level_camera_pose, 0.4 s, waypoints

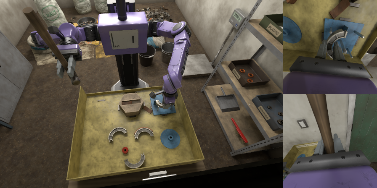R -283 377 348, 13 14 -98, -99 0 -14, 26. L 141 679 384, 0 100 -1, -8 1 100, 24. Base. Camera 756, 0 83 56, 100 0 0
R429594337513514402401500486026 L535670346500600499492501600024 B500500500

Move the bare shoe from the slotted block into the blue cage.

R429594337513514402401499486017 L535679346501600499493501600000 B501500500
